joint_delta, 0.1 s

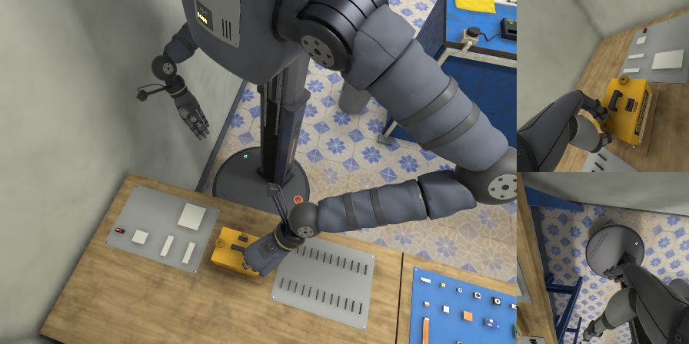R joints -45 9 0 122 39 -75 95, 175 -113 71, 9 92 -37, -8 -36 -93, 96, tips 15 -12 123, 21 106 124, 4 106 125, -13 107 122, -28 104 102. L joints -21 70 -28 121 12 -33 50, 342 309 103, 0 -1 -100, -96 28 0, 18, tips 17 -28 124, 24 -61 126, 7 -61 126, -10 -42 56, -22 -42 51. Torso joints 874. Base. Camera 424 392 847, -31 -30 -90, -68 73 -1

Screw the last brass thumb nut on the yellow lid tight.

R499500501501501500500500 L456397563536402331631505t500503500i499497499m500497499r500501500l500501500 B500500500
